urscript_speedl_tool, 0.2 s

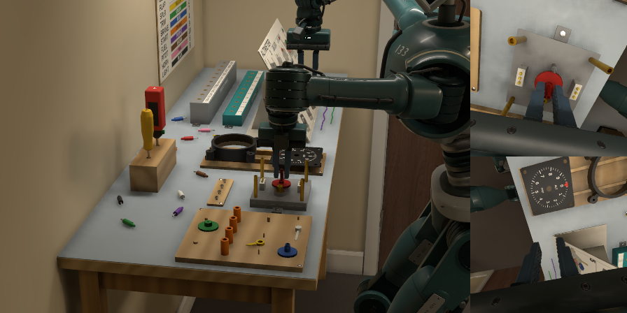R 190 594 2005, 1 100 1, -99 1 17, 24. L 108 755 1725, 0 100 0, 99 0 -11, 14. Base. Camera 809, 0 38 92, 100 1 0

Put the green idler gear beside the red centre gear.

speedl(in_tool([0.000, 0.000, 0.000, 0.00, 0.00, 0.00]), a=5) # right
rq_move(200) # right
speedl(in_tool([0.000, 0.000, -0.005, 0.00, 0.00, 0.00]), a=5) # left
rq_move(207) # left
set_base([0.000, 0.000, 0.00])
